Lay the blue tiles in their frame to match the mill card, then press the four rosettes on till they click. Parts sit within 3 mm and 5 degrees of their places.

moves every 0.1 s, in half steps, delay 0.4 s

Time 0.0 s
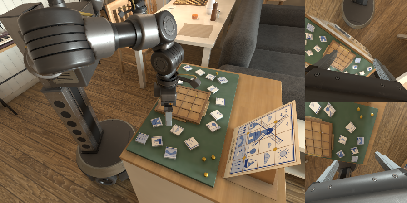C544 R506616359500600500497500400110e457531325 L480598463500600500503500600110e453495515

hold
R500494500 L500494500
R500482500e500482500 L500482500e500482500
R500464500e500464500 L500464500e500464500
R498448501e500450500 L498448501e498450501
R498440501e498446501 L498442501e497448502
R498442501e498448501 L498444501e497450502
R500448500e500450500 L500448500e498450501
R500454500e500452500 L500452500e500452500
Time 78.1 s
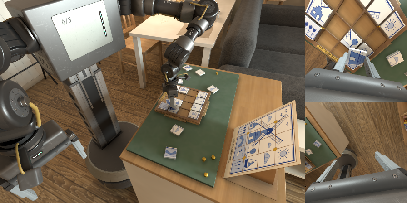C544 R440595294500600500434500425110e381510300 L515665421500600500517500402049e553569460

L524510529500454500500
L512510516500472500500
L506506508500486500500
hold
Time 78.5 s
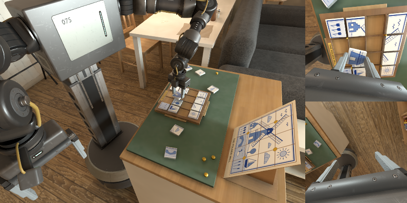C544 R440595294500600500434500425110e381510300 L525665434500600500577500436049e556569479

L501500502500498500500
hold
hold
hold
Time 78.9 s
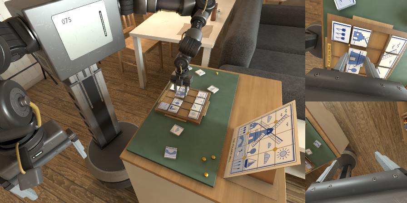C544 R440595294500600500434500425110e381510300 L529667438500600500589501455049e556569485

L500510500
L501522502
L500528503
L498522501
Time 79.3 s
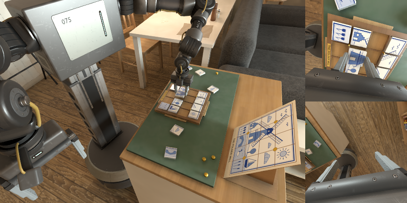C544 R440595294500600500434500425110e381510300 L529667438499600500590501456049e556569485

L499514498
L500508500499498498510
L500504500499498498508
hold
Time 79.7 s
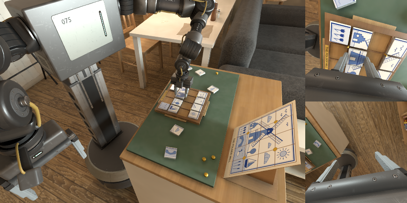C544 R440595294500600500434500425110e381510300 L529671439499600500590501456049e555571485

L500500500
hold
hold
hold
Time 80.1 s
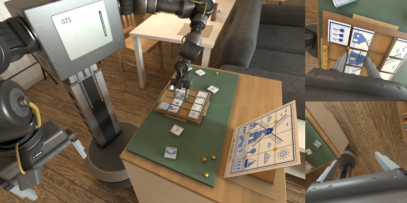C544 R440595294500600500434500425110e381510300 L529673439500600500590500457059e555573485

hold
L500486500
L501474502500504500505
L510462513500514500500
L518464531501530502500
L535472554501552502500
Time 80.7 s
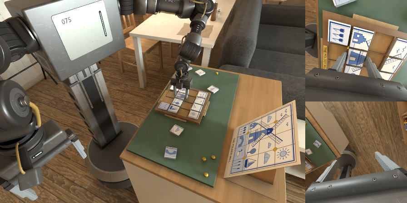C544 R440595294500600500434500425110e381510300 L529672439500600500590500457057e555573485

L548486574500572500500e492470586
L560496590500590500500
L567500600500602500500
L571500604500608500500
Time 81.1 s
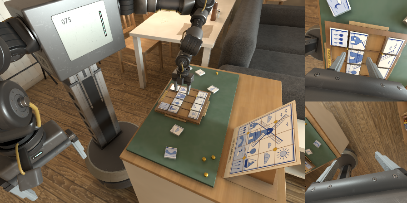C544 R440595294500600500434500425110e381510300 L531666442500600500584500446062e556568488

L570500607500610500500
L570500607500610500500
L571500604499610498500
L571500604499610498500
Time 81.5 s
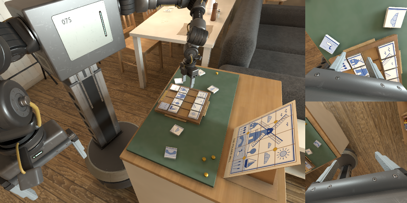C544 R440595294500600500434500425110e381510300 L542665459500600500540500408062e553563507

L570500603500606500500e466486561
L564504592500596500500e476488541
L553506578500582500500
L536510555500560500500
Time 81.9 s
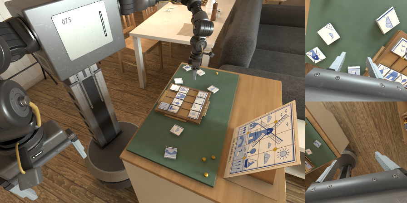C544 R440595294500600500434500425110e381510300 L556665479500600500471500404062e546561526

L523510538502540499500
L512508519500520497500
L505504506
L501502502500502500500
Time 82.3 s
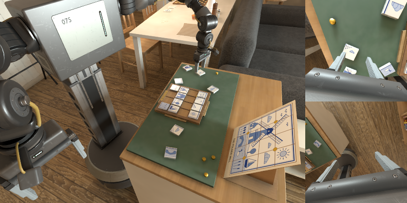C544 R440595294500600500434500425110e381510300 L567666495499600500423499437062e540559535

hold
hold
hold
L499514498
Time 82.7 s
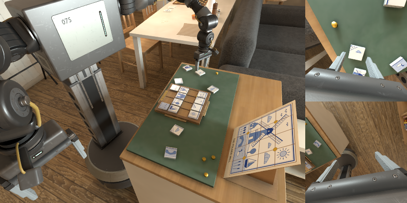C544 R440595294500600500434500425110e381510300 L569667499500600500415500447062e539559536

L499530498499500498500
L499540498
L500538500
L500526500
L500514500
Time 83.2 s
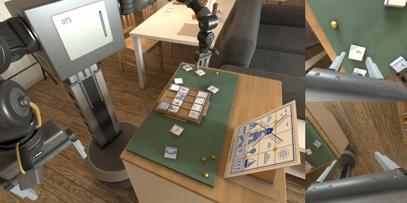C544 R440595294500600500434500425110e381510300 L569668499500600500415500448062e540559536

L500504500
hold
hold
L500500500500500500476
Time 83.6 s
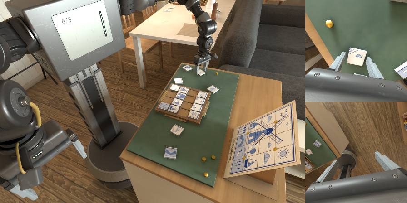C544 R440595294500600500434500425110e381510300 L569675499500600500415500448062e541562533

hold
hold
hold
hold
hold
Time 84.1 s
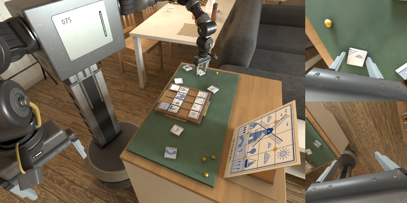C544 R440595294500600500434500425110e381510300 L569676499500600500415500448062e541562533

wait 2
L500486500
L498474497
L491462482500496500500
L482460463500492500500
L472460433500486500500
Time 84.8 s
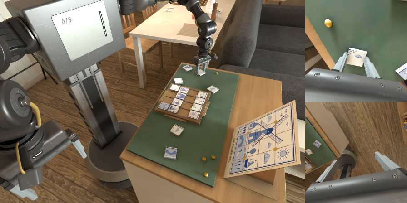C544 R440595294500600500434500425110e381510300 L569675499500600500415500448049e541562533

L460466407501482502500
L451478384501478502500
L446490371501474502500
L442498366500472500500
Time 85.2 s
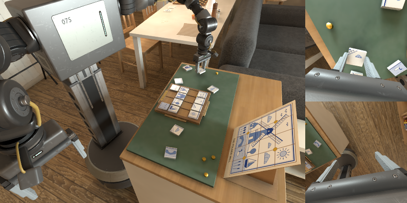C544 R440595294500600500434500425110e381510300 L567669494501600499417500445049e540560534

L441500362500472500500
L439500366498472501500
L440500363498472501500
L441500364500472500500e525516364
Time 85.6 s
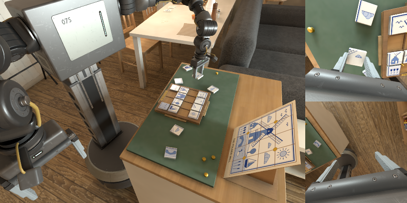C544 R440595294500600500434500425110e381510300 L558665473500600500426500433049e546560524

L441500364500472500500e516516355
L450500380500476500500e507512372
L456502398500478500500e498514391
L466506425500484500500e494514419
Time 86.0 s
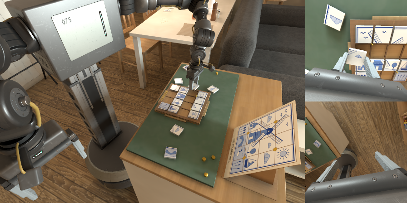C544 R440595294500600500434500425110e381510300 L547665447500600500439500421049e554564502

L476510448500488500500e493514440
L487510472e496510471
L494506485e498508487
L498502494497498500500e498502494
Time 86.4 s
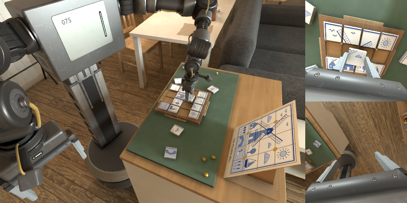C544 R440595294500600500434500425110e381510300 L539665427500600500451500413049e556567478

hold
hold
L500500500500500500500
hold
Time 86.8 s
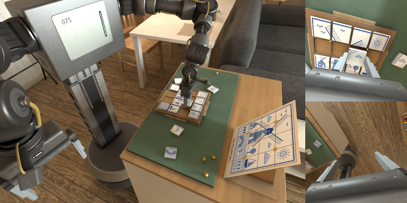C544 R440595294500600500434500425110e381510300 L535667420500600500456500410049e555569469

hold
L500512503500502500500
L500522503
L500526503
L500522500
L500516500
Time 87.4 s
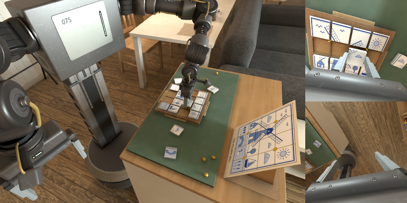C544 R440595294500600500434500425110e381510300 L535667419500600500456500410049e555569469

L500508500500500500510
L500502500500500500508
hold
hold
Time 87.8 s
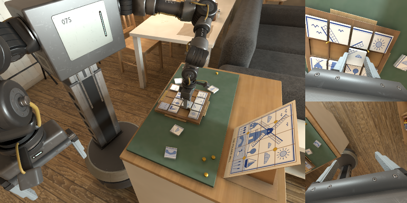C544 R440595294500600500434500425110e381510300 L535671420500600500455500410049e555572469

hold
hold
hold
hold
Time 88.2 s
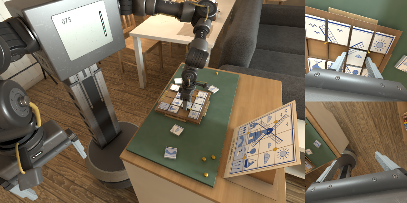C544 R440595294500600500434500425110e381510300 L535673420500600500456500410059e554572469

L500488500
L499474498500502500505
L491462482
L481462462500506500500
L468472431501510502500
L459486406501512502500
L448496384502514499500
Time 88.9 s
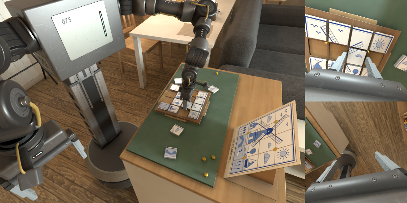C544 R440595294500600500434500425110e381510300 L535671419500600500455500411057e555571469

L442500373502516499500
L446502381500516500500e448502381
L452506399500514500500
L467510430499510498500
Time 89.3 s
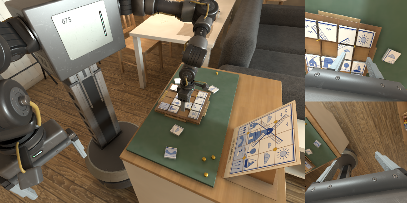C544 R440595294500600500434500425110e381510300 L530665408500600500451500413062e553569458

L478512454
L490510477498502501500
L496504491498502501500
hold
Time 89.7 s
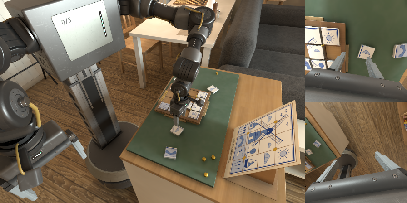C544 R440595294500600500434500425110e381510300 L520666386500600501442500418062e544570435

L500498500
hold
hold
L500516500
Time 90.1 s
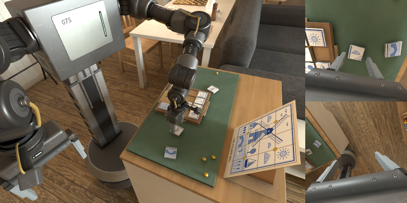C544 R440595294500600500434500425110e381510300 L517667380500600500440500420062e540571429

L500532500
L501542502
L500538500
L501526502
L500514500
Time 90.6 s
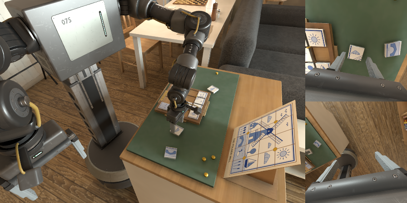C544 R440595294500600500434500425110e381510300 L517668380500600500440500420062e540571429

hold
hold
hold
L500500500500500500476
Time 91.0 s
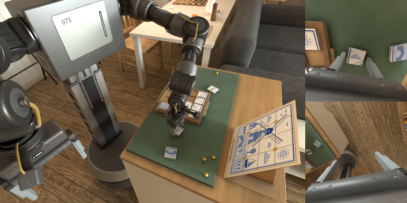C544 R440595294500600500434500425110e381510300 L518675380500600500440500420062e538576429

hold
hold
L498500501
hold
hold
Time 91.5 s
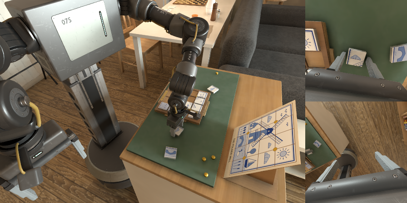C544 R440595294500600500434500425110e381510300 L518675380500600500440500420062e538577429

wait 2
L500488500
L502474503
L508462517500498500500
L518458537500496500500
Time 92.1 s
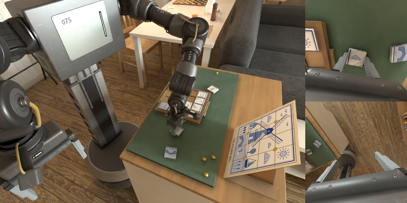C544 R440595294500600500434500425110e381510300 L517675380500600500440500420049e538577429

L532460566500494500500
L543464590500492500500
L554478615500490500500e555474606
L559490626501490502500
